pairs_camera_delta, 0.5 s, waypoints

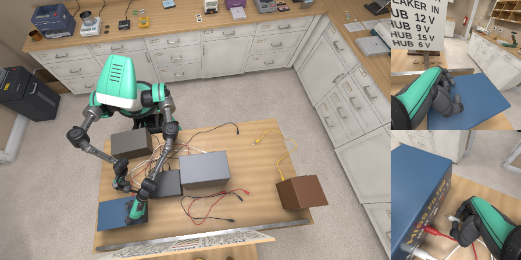R -411 357 1051, 38 68 63, -92 30 24, 1, tips 18 35 106, 19 56 108, 7 46 62, -10 43 56, -22 42 51. L -359 430 903, -71 39 59, -12 -89 44, 15, tips 17 -26 106, 17 -68 108, 6 -43 74, -10 -40 66, -21 -39 59. Base. Camera 1110, -5 -42 -90

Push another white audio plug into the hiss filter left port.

R: position x=+1 y=+14 z=-6 rotation rx=+1.2 ry=+0.1 rz=+0.4 grip=-1 thumb thumb_x=+1 thumb_y=+11 thumb_z=-5 index index_x=+2 index_y=-11 index_z=-7 middle middle_x=+0 middle_y=+0 middle_z=+0 ring ring_x=+0 ring_y=-1 ring_z=-1 little little_x=+0 little_y=+0 little_z=+0 | L: position x=-2 y=+7 z=+10 rotation rx=+1.0 ry=-1.4 rz=+0.7 grip=+1 thumb thumb_x=-1 thumb_y=+0 thumb_z=+0 index index_x=+0 index_y=+0 index_z=+0 middle middle_x=+0 middle_y=+0 middle_z=+0 ring ring_x=+0 ring_y=+0 ring_z=+0 little little_x=-1 little_y=+0 little_z=+1 | base forward=+0 left=+0 turn_left=+0.0
